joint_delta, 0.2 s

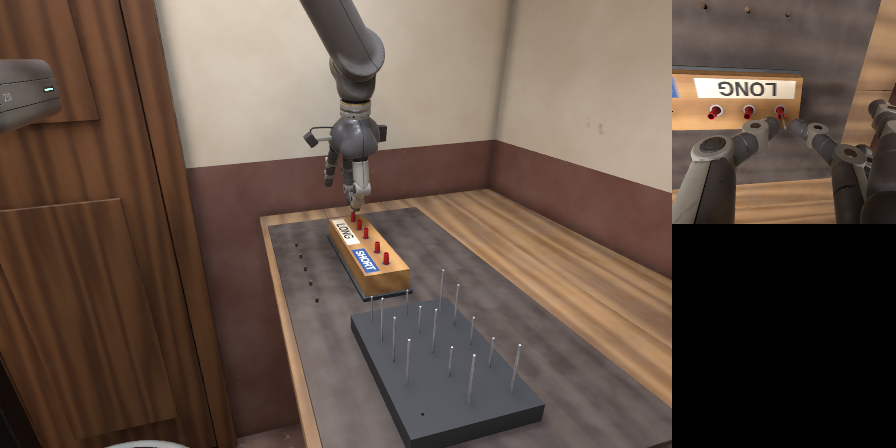R joints -9 57 6 89 -7 38 -88, 644 178 113, 0 12 -99, 2 99 12, 10, tips 0 -17 176, 30 102 173, 0 16 178, -30 102 173. Torso joints 924. Camera 399 -584 397, 24 89 -40, 96 -27 -3

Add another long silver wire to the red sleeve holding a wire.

R500494500502499504500503t500498500i500520486m500501500r500519487
